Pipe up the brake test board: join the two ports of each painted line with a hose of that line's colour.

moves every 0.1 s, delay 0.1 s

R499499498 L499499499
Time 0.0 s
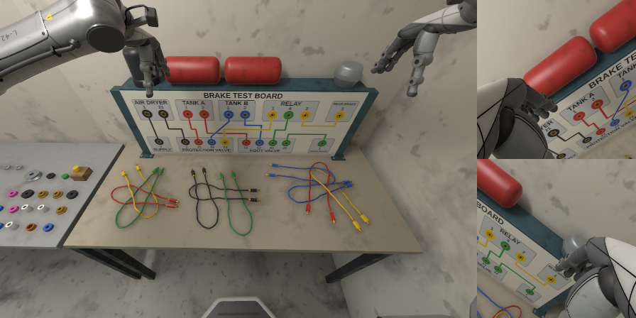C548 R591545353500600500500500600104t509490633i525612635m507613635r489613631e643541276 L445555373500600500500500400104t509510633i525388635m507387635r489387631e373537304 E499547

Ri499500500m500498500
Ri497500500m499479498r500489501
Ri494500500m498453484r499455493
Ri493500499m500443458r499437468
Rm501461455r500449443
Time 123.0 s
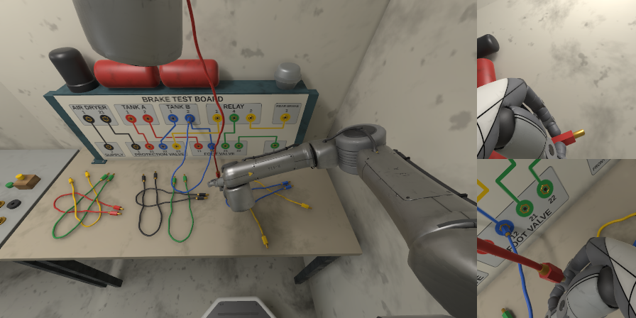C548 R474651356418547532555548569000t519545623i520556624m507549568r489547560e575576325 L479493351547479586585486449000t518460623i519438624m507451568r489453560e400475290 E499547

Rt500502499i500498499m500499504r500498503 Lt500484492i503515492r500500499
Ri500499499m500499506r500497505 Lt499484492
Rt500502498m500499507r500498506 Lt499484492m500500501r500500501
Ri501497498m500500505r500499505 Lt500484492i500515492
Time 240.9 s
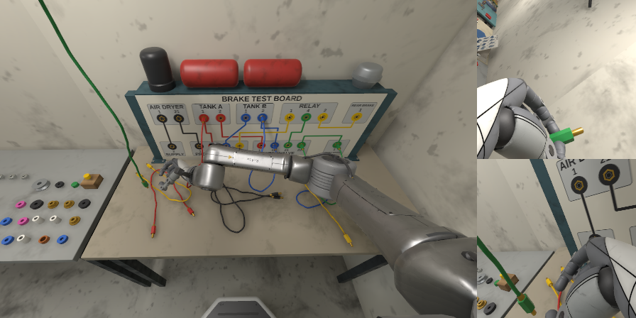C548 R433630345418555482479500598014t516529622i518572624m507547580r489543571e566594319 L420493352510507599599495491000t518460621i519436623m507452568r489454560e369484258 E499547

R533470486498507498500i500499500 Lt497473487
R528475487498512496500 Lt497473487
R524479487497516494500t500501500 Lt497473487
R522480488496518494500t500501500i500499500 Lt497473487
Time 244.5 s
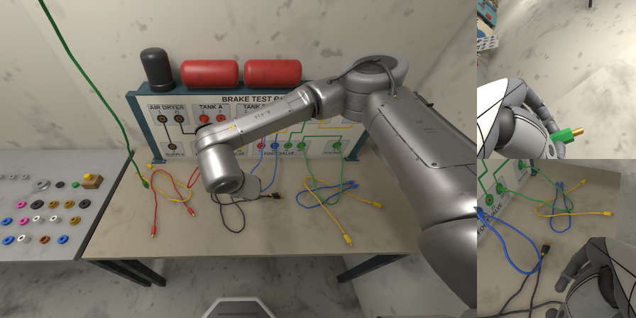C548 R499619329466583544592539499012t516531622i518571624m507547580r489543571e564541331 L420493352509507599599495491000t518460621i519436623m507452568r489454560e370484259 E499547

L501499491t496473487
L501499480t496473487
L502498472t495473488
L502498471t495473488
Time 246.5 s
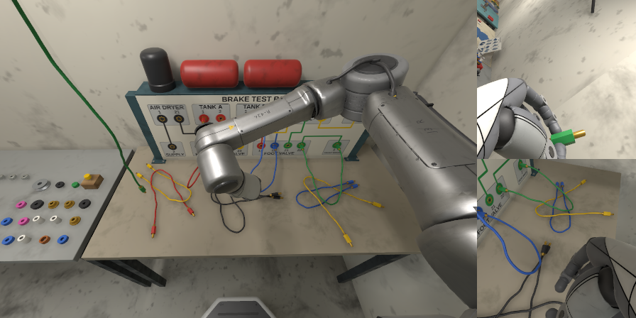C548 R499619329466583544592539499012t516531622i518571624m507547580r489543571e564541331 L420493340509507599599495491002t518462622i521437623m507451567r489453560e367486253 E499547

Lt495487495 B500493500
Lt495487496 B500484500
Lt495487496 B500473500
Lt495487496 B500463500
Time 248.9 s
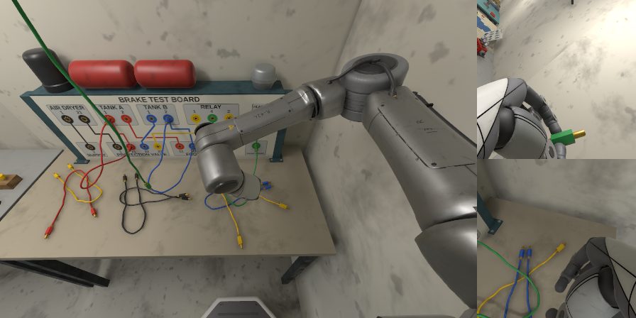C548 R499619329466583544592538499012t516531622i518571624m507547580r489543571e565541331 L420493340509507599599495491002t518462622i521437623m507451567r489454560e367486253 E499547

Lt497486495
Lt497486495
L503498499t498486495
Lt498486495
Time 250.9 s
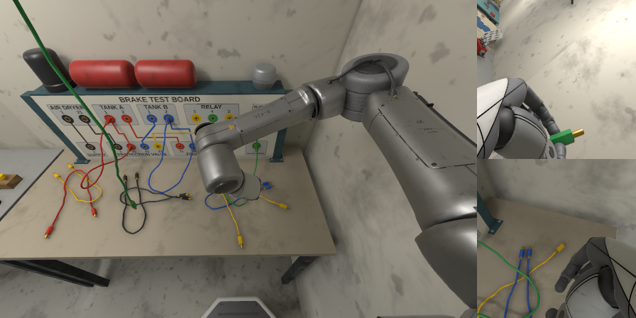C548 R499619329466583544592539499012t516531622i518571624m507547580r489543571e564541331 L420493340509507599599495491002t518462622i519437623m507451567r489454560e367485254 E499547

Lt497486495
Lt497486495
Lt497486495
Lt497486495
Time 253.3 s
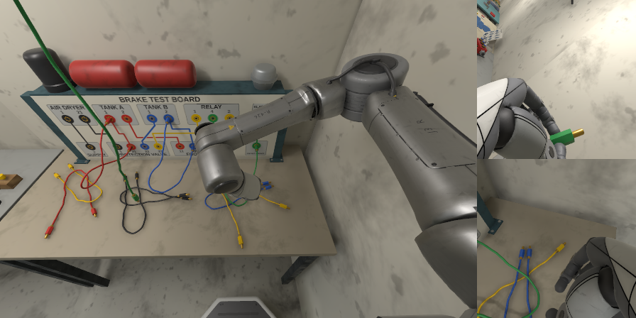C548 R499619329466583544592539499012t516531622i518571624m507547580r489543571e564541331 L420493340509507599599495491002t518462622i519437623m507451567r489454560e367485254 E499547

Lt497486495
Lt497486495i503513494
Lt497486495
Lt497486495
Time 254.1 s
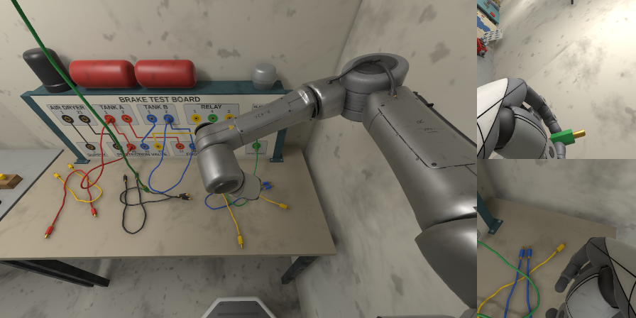C548 R499619329466583544592539499012t516531622i518571624m507547580r489543571e564541331 L420493340509507599599495491002t518461621i521436624m507451567r489454560e367485254 E499547

Lt497487496
Lt497487496
Lt497487496
Lt497487495
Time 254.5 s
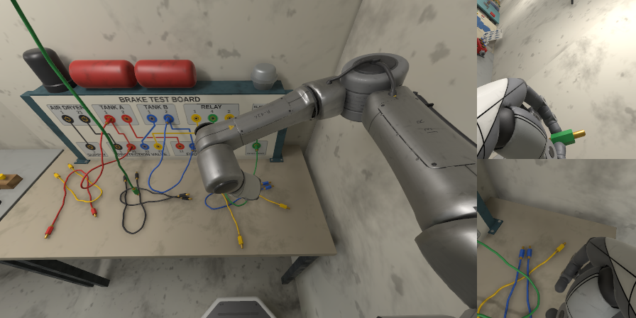C548 R499619329466583544592539499012t516531622i518571624m507547580r489543571e564541331 L420493340509507599599495491002t518461621i521436624m507451567r489454560e367485254 E499547

Lt497487495
Lt497487495
Lt497487496
Lt497487496
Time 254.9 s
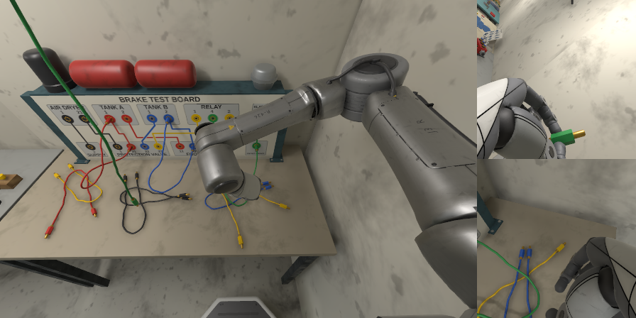C548 R499619329466583544592539499012t516531622i518571624m507547580r489543571e564541331 L420493340509507599599495491002t518461621i521436624m507451567r489454560e367485254 E499547

Lt498487496
Lt498487495
Lt498487495
Lt498487495
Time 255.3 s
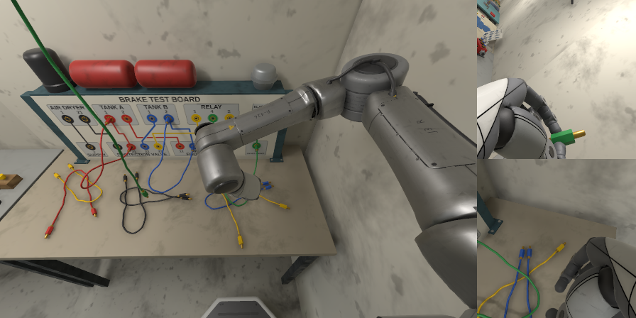C548 R499619329466583544592539499012t516531622i518571624m507547580r489543571e564541331 L420493340509507599599495491002t518461621i521436624m507451567r489454560e367485254 E499547

Lt498487496
Lt498487496
Lt498487496
Lt498487495i501514492
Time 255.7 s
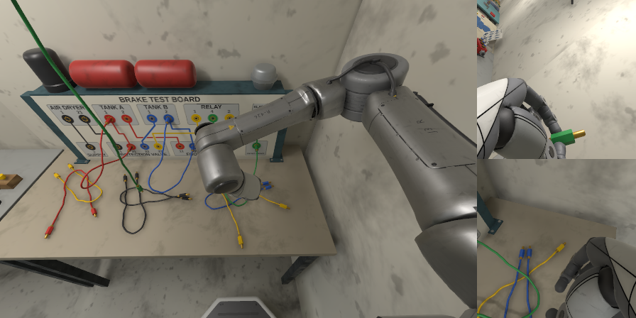C548 R499619329466583544592539499012t516531622i518571624m507547580r489543571e564541331 L420493340509507599599495491002t518461621i521436624m507451567r489454560e367485254 E499547

Lt498487495
Lt498487495
Lt498487496
Lt498487496
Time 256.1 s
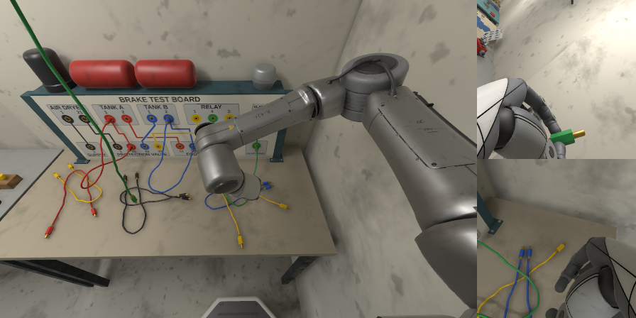C548 R499619329466583544592539499012t516531622i518571624m507547580r489543571e564541331 L420493340509507599599495491002t518461621i520436624m507451567r489454560e367485254 E499547

Lt498487496
Lt498487496
Lt498487496
Lt498487495
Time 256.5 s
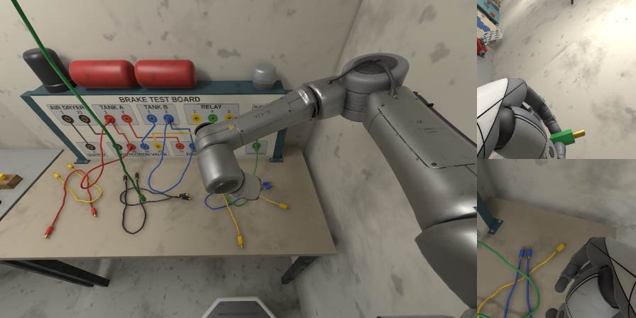C548 R499619329466583544592539499012t516531622i518571624m507547580r489543571e564541331 L420493340509507599599495491002t518461621i520436624m507451567r489454560e367485254 E499547

Lt498487495
Lt498487495
Lt498487496
Lt498487496
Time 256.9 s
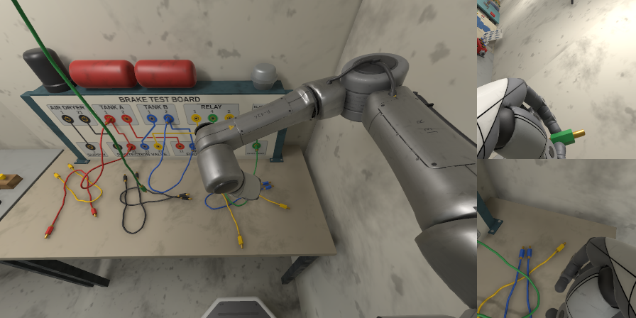C548 R499619329466583544592539499012t516531622i518571624m507547580r489543571e564541331 L420493340509507599599495491002t518461621i520436623m507451567r489454560e367485254 E499547

Lt499487496
Lt499487496
Lt499487495
Lt499487495
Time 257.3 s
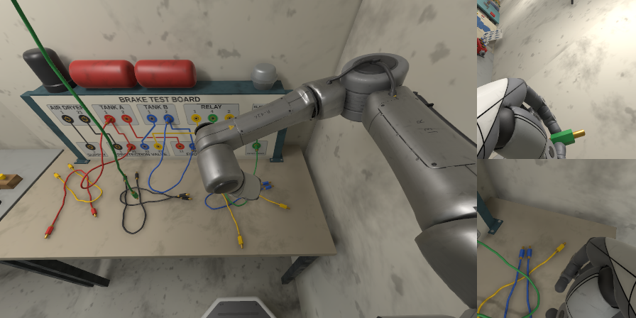C548 R499619329466583544592539499012t516531622i518571624m507547580r489543571e564541331 L420493340509507599599495491002t518461621i520436623m507451567r489454560e367485254 E499547

Lt499487496
Lt499487496
Lt499487496
Lt499487495
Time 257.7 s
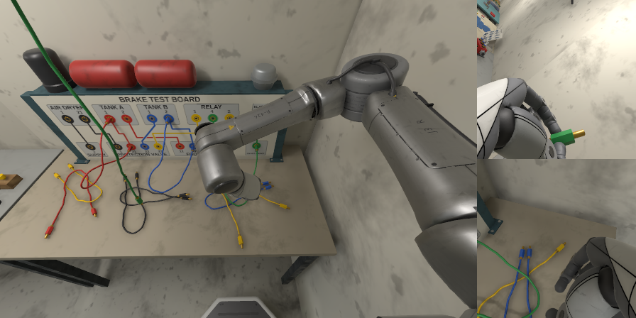C548 R499619329466583544592539499012t516531622i518571624m507547580r489543571e564541331 L420493340509507599599495491002t518462621i520436623m507451567r489454560e367485254 E499547

Lt499487495
Lt499487496
Lt499487496
Lt499487496
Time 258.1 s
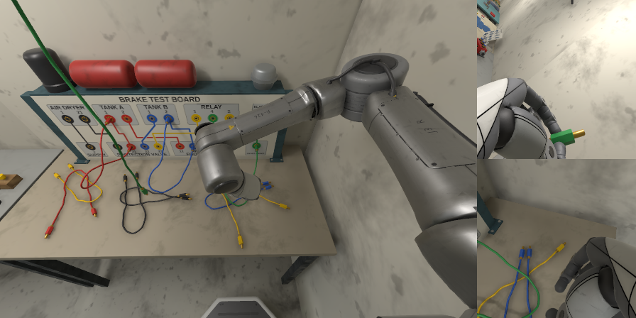C548 R499619329466583544592539499012t516531622i518571624m507547580r489543571e564541331 L420493340509507599599495491002t518461621i520436623m507451567r489454560e367485254 E499547

Lt499487495
Lt499487495
Lt499487496
Lt499487496
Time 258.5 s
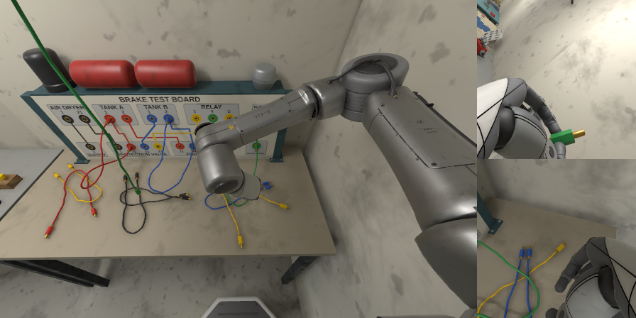C548 R499619329466583544592539499012t516531622i518571624m507547580r489543571e564541331 L420493340509507599599495491002t518461621i520436623m507451567r489454560e367485254 E499547

Lt499487496
Lt499487496
Lt499487495
Lt500487495
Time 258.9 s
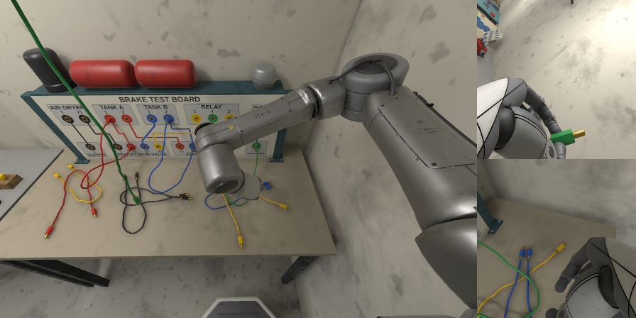C548 R499619329466583544592539499012t516531622i518571624m507547580r489543571e564541331 L420493340509507599599495491002t518462621i520436623m507451567r489454560e367485254 E499547

Lt500487496
Lt500487496
Lt500487496
Lt500487496
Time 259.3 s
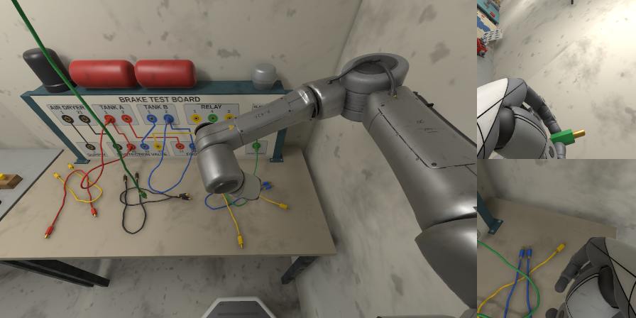C548 R499619329466583544592539499012t516531622i518571624m507547580r489543571e564541331 L420493340509507599599495491002t518461621i520436623m507451567r489454560e367485254 E499547

Lt500487496
Lt500487496
Lt500487495
Lt500487495
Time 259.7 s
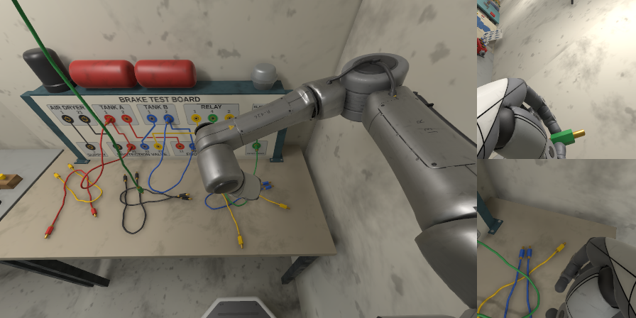C548 R499619329466583544592539499012t516531622i518571624m507547580r489543571e564541331 L420493340509507599599495491002t518462621i520436623m507451567r489454560e367485254 E499547

Lt500487496
Lt500487496
Lt500487496
Lt500487496
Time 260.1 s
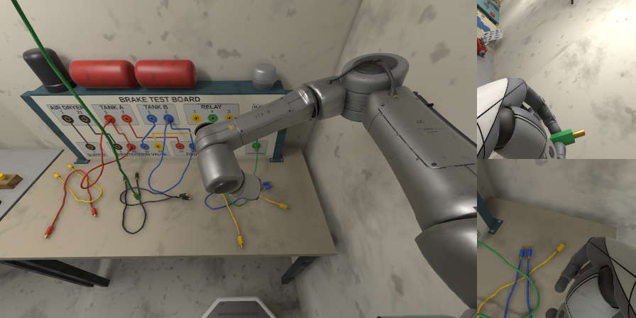C548 R499619329466583544592539499012t516531622i518571624m507547580r489543571e564541331 L420493340509507599599495491002t518461621i520436623m507451567r489454560e367485254 E499547

Lt500487496
Lt500487496
L502500499t500487496
L506508500t500487495
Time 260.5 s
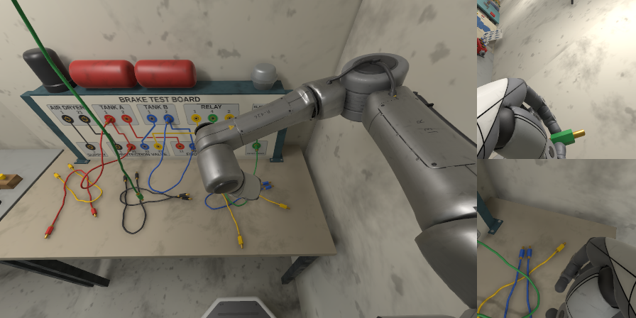C548 R499619329466583544592539499012t516531622i518571624m507547580r489543571e564541331 L420493340509507599599495491002t518462622i520436623m507451567r489454560e367485254 E499547

L511519501499500500500t500487495
L517533504495500500500t500487496
L520543507490500500500t500487496
L521549510487500500500t501486495i502515491e522489533
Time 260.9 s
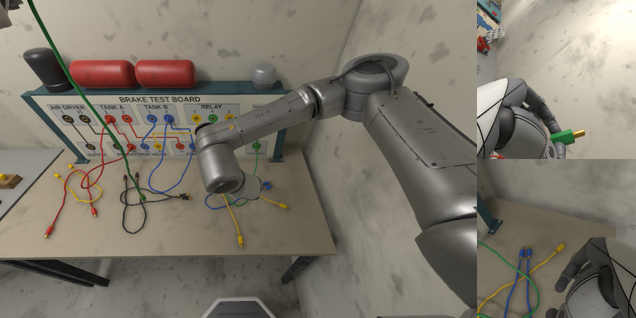C548 R499619329466583544592539499012t516531622i518571624m507547580r489543571e564541331 L426506342509513599599495491002t518461621i520436623m507451567r489454560e372482262 E499547

L519551510487500499500t501482493i502518489e522493534
L517552509488501499500t502479492i502521487e521498535
L515552509488501499500t502476490i502524485e520502537
L514551511488501499500t503474488i503526482e520506538
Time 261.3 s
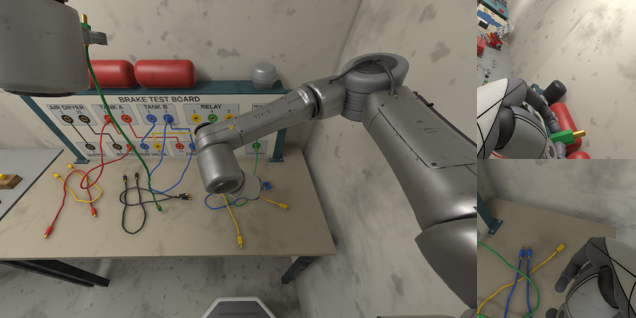C548 R499619329466583544592539499012t516531622i518571624m507547580r489543571e564541331 L432526346510528596599493492001t518461621i521437623m507451567r489454560e379480272 E499547

L514552512489500499500t503471486i505528480e521510540
L514552512489500499500t503471486i506528480e521514540
L514551512489501499500t503471486e519517537
L512551513490501499500t503472486e518520536
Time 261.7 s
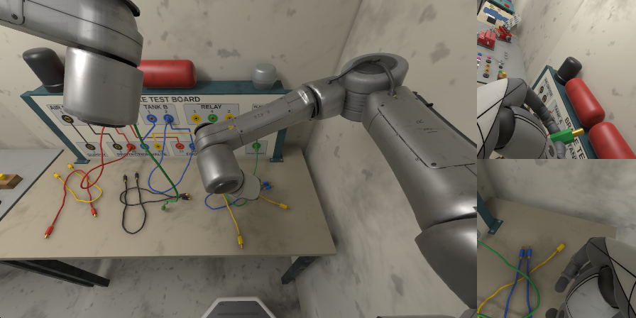C548 R499619328466583544592539499012t516531622i518571624m507547580r489543571e564541331 L437548351510542590599490493001t518461621i519437623m507451567r489454560e388484288 E499547

L511552513490501500500t503472486
L512552513490500499500t503472486
L512552514490500499500t503472486
L512551515490501499500t503472486
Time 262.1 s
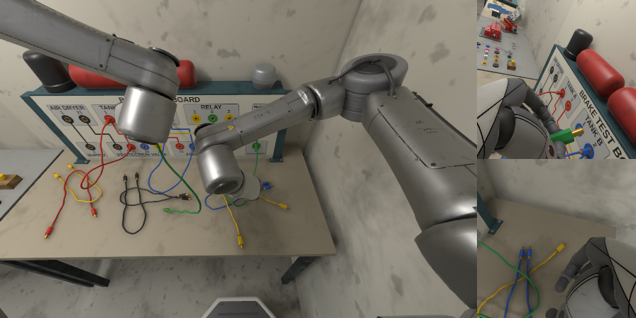C548 R499619328466583544592539499012t516531622i518571624m507547580r489543571e564541331 L443574358511556582599488495001t518461621i519437623m507451567r489454560e397496306 E499547

L511551516490501499500t503472486e516530526
L511550516490501499500t503472487e517530524
L511550517490501499500t503472487e515531522
L511550517490500499500t503472487
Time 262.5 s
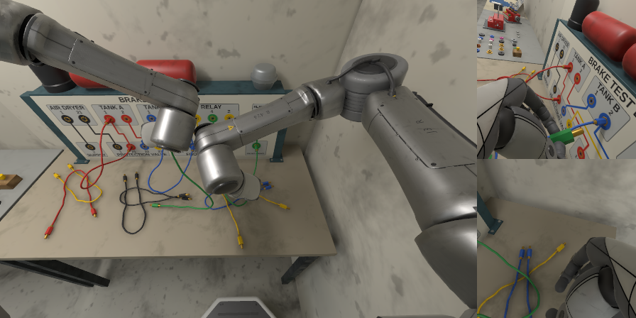C548 R499619328466583544592539499012t516531622i518571624m507547580r489543571e564541331 L447593364512565575599487496001t518461621i519437623m507451567r489454560e403505314 E499547

L511550519490500499500t503471486
L512550520490501498500t503471486
L512549522490501498500t503472486
L512548523489501498500t503472486
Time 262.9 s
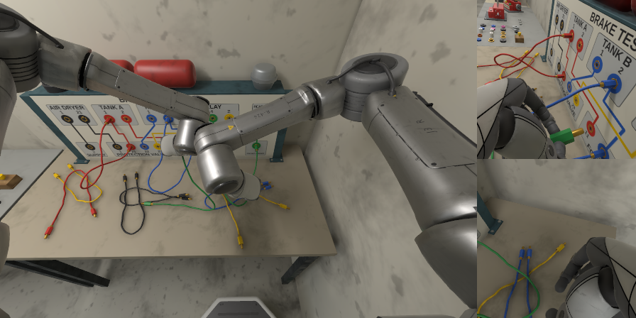C548 R499619328466583544592539499012t516531622i518571624m507547580r489543571e564540331 L452618373513576563599484498001t518461621i519437623m507451567r489454560e410523324 E499547

L513547525489501498500t503472487
L513545527488501498500t503472487
L514544529487501498500t503472487
L515541533487501498500t503472486
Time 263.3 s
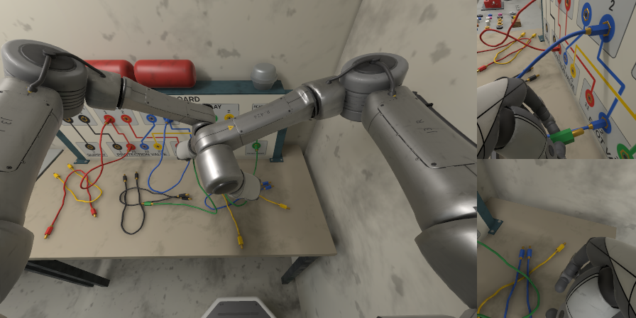C548 R499619328466583544592539499012t516531622i518571624m507547580r489543571e564540331 L457638384515586548598482500001t518461621i519437623m507451567r489454560e417539328 E499547

L517537536487500497500t503471486
L515527532491500498500t503472487
L511516524t503472487
L506505513t503472486
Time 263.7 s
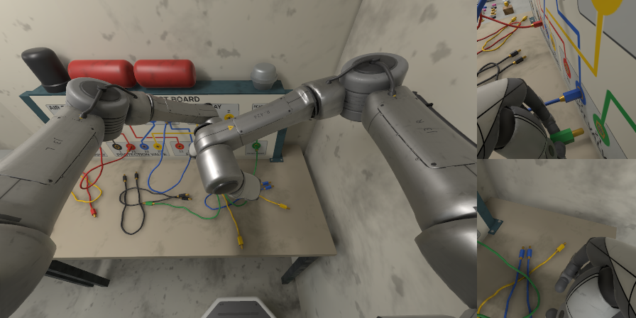C548 R499619328466583544592539499012t516531622i518571624m507547580r489543571e564540330 L463651395517592536598481503001t518461621i519437623m507451567r489454560e426551330 E499547

L502499504t503471486
Lt502473487i506527481
Lt502478491i505523485m500500499r500499499
Lt501483494i504518489m500500498
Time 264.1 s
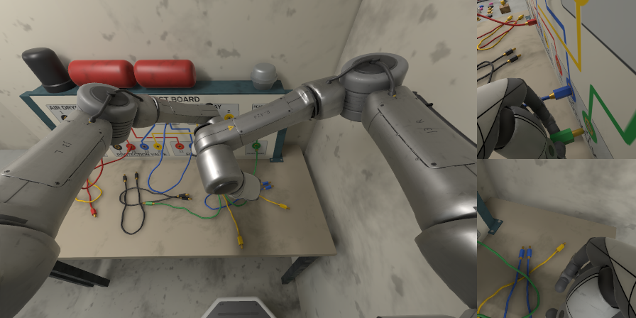C548 R499619328466583544592539499012t516531622i518571624m507547580r489543571e564540331 L464652398517591537598481503001t518461621i519437623m507451567r489453559e429554330 E499547

Lt500488497i503514493m500500499
L501499500t500488496
L500499501t500488495i503514492m500500501r500500501
Lt500487495
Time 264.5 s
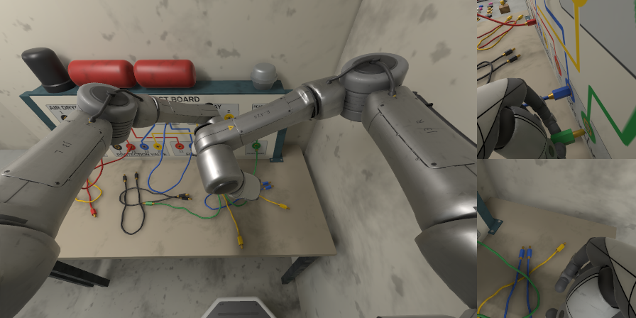C548 R499619328466583544592539499012t516531622i518571624m507547580r489543571e564540331 L464652398517591537598480503002t518462622i520436623m507451566r489453559e429554330 E499547

L499498500t500487496m500500501
Lt501487496
Lt501487496r500501500
Lt501487495
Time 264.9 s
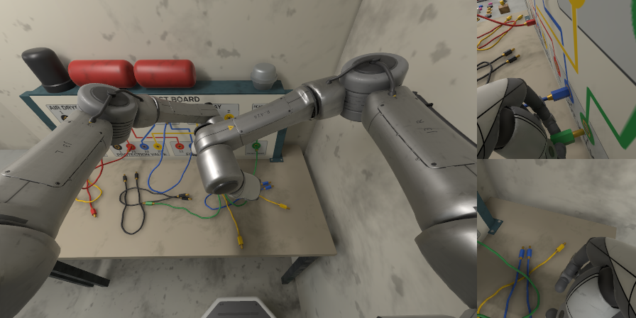C548 R499619328466583544592539499012t516531622i518571624m507547580r489543571e564540331 L464652398517591537598480503002t518462622i519437623m507451567r489453560e429554330 E499547

L499498500t501487495
L498498501499500500500t501487495
L499498502t501487496
L500498502t501487496
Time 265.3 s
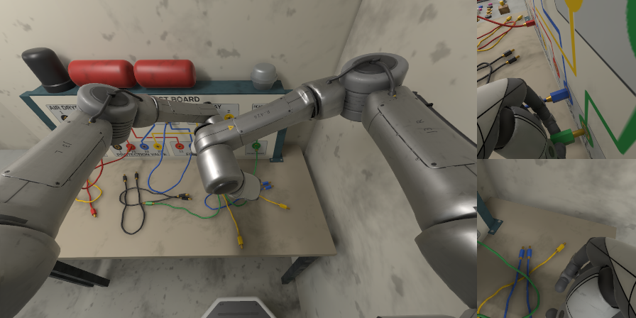C548 R499619328466583544592539499012t516531622i518571624m507547580r489543571e564540331 L463652399517592536598481503002t518462622i519437623m507451567r489454560e429554330 E499547

L500499502t501487496
L500499502t501487495
L500499503t501487495
L500498503t501487495
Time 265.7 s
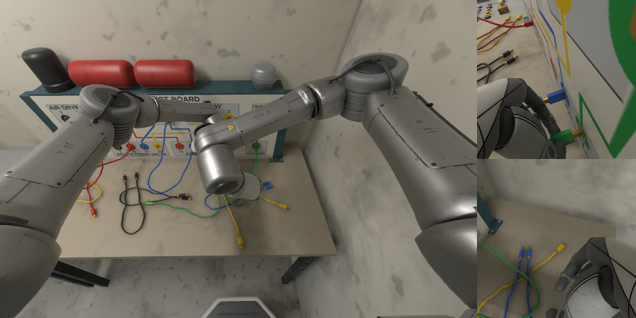C548 R499619328466583544592539499012t516531622i518571624m507547580r489543571e564540331 L463652400517592536598481503002t518462622i519437623m507451567r489454560e430555330 E499547

Lt501485495i502515492
Lt501482493i503518490m500501501
Lt502479491i505520487
Lt502476489i505523485
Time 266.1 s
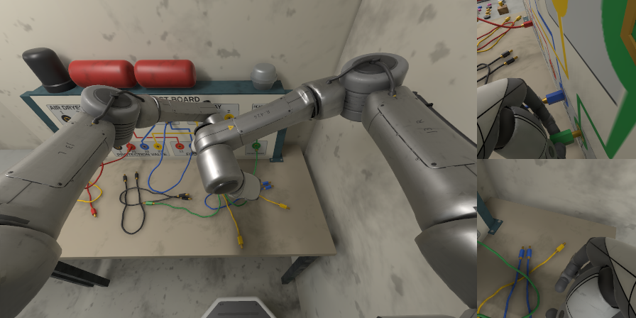C548 R499619328466583544592539499012t516531622i518571624m507547580r489543571e564540331 L463652401517592536598480503001t518462621i519437623m507452568r489454560e430555331 E499547

L500499501501499500500t503470486i506527481
L501499501505499500500t504468484i507529479
L501498503508498500500t504468484i507530479
L501498507506499500500t503468484
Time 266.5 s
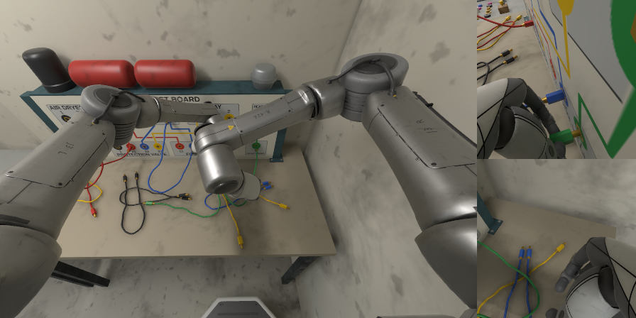C548 R499619328466583544592539499012t516531622i518571624m507547580r489543571e564541331 L463652401517590540598480503000t518461621i519437622m507452568r489454560e430555331 E499547

L500498511503499500500t503469484i507530478
L500499513t503469484
L500498515t504468483i507530479
L499498515t504468484
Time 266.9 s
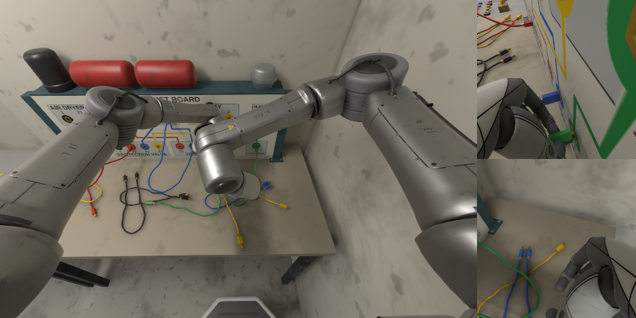C548 R499618329466583544592539499012t516531622i518571624m507547580r489543571e564541332 L464652405516589543598480504000t518460621i519437622m507452568r489454560e433557332 E499547

L499498510t504468483
L499497504t504468484
L499497500t502475489i505524486
L499497499t501491497i502509496
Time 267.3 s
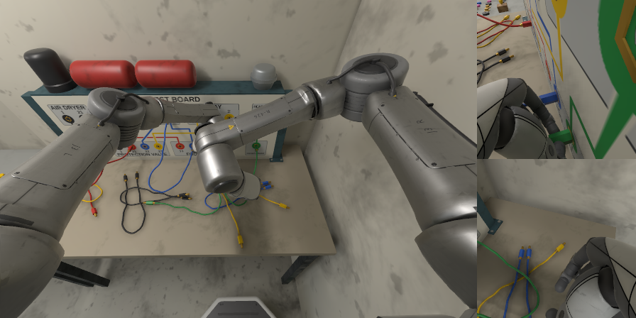C548 R499619329466583544592539499012t516531622i518571624m507547580r489543571e564541332 L463652405516588544598480504000t518460621i519437622m507452568r489454560e433557331 E499547

L500497500t500500499i500501500
Lt500501500i500500499
Li500500499
Lt500500499i500500499
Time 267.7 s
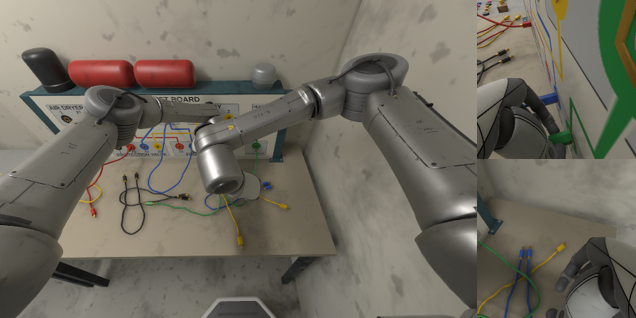C548 R499619328466583544592539499012t516531622i518571624m507547580r489543571e564540331 L463652404516588544598480504004t518463621i519435623m507452568r489454560e432556331 E499547

Lt500502500i500498500
Lt500502500
hold
Lt500501500m500501503r500501503
Lt500502501i500499501m500501506r500502506
Lm500500506r500502508
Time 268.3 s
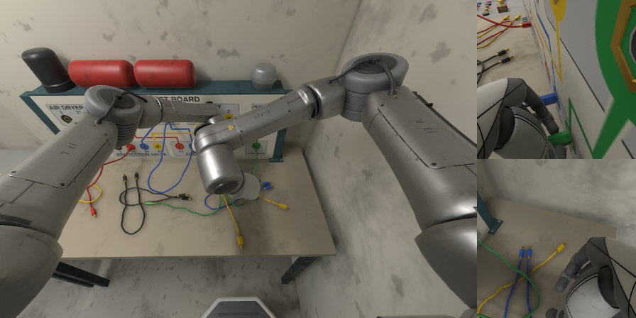C548 R499619328466583544592539499012t516531622i518571624m507547580r489543571e564540331 L463651404516588544598480504006t517465621i519433623m507452569r489454561e432556330 E499547

Lt500502501i500499501m500500507r500502507
Lm500500506r500501505
Lt500501500
L500499498t500501500m499500502
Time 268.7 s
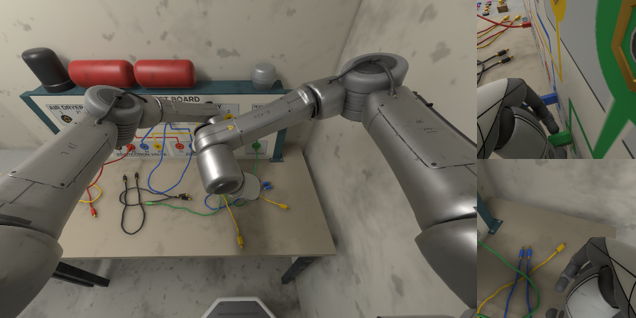C548 R499619328466583544592539499012t516531622i518571624m507547580r489543571e564540331 L463651404516588544598480504009t517467622i519432624m507453578r489457570e432556330 E499547

Li499499500r500500501
Lm500500501
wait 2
L499490492
L498481484
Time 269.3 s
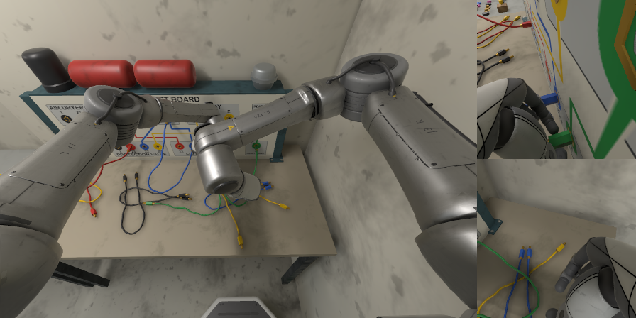C548 R499619328466583544592539499012t516531622i518571624m507547580r489543571e564540331 L463651404516588544598480504010t517468622i518430624m507453580r489457571e432556330 E499547

L497474471500500498500
Re503501500 L497473459500500495500e471468496
L495469454499500492500
L494466456499501491500
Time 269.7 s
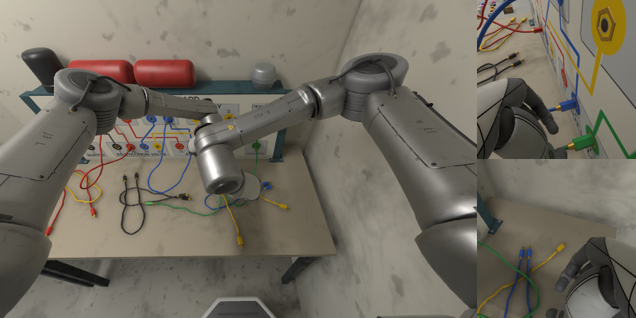C548 R499619328465583544592539499012t516531622i518571624m507547580r489543571e564540330 L462641391521587544597476503010t517468622i518430624m507453580r489457571e419541329 E499547

L493462460499501490500
L492460462499500489500
L491457465499500489500
L491454468499501489500
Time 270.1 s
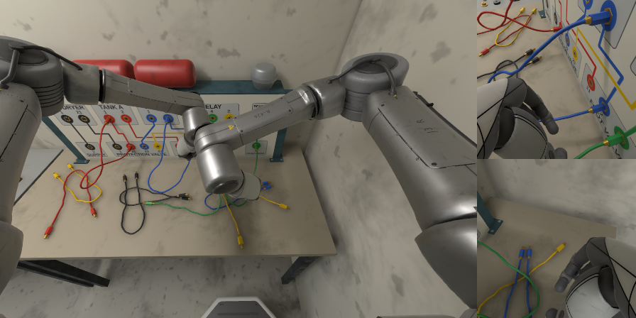C548 R499619328465583544592539499012t516531622i518571624m507547580r489543571e564540331 L459626376533583544592462503010t517468622i518430624m507453580r489457571e401528321 E499547

L491453470499501489500
L491453472499500489500
L490452474500500489500e463477466
L490451475500501489500e465478463
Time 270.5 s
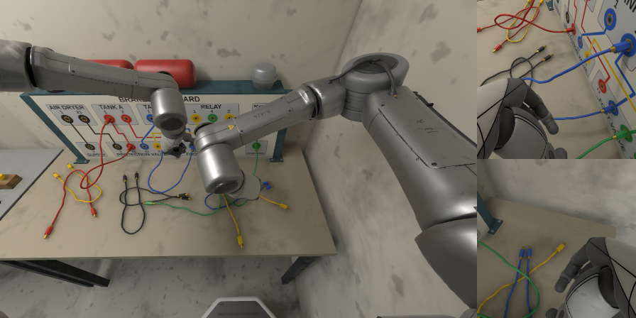C548 R499619328465583544592539499012t516531622i518571624m507547580r489543571e564540331 L456607364546578543586448502010t517468622i518430624m507453580r489457571e385517308 E499547

L490450477500501488500
L490450478500501487500
L490451480501501485500
L490455482501501484500
